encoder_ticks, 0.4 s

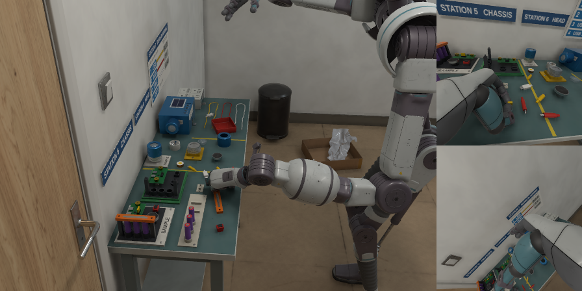R joints 105 36 -60 133 -126 100 -25, 604 25 1373, 46 73 -51, 70 -65 -30, 119, tips 21 -14 152, 30 130 154, 6 130 155. L joints 17 14 11 106 42 -66 14, 645 273 803, 11 -57 -82, -98 -18 -1, 0, tips 24 -47 133, 28 -67 135, 9 -55 79. Torso joints 518. Base. Camera 504 1614 1807, 10 -85 -52, -99 -11 -1
3240,2459,1370,3562,616,3190,1765,119,21,-14,152,30,130,154,6,130,155,2246,2208,2176,3254,2529,1293,2207,0,24,-47,133,28,-67,135,9,-55,79,518,0,0,2048

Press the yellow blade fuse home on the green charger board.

3240,2459,1370,3561,616,3190,1765,119,21,-14,152,30,130,154,6,130,155,2246,2208,2175,3252,2529,1295,2205,0,25,-49,132,28,-65,134,9,-55,80,518,0,0,2048
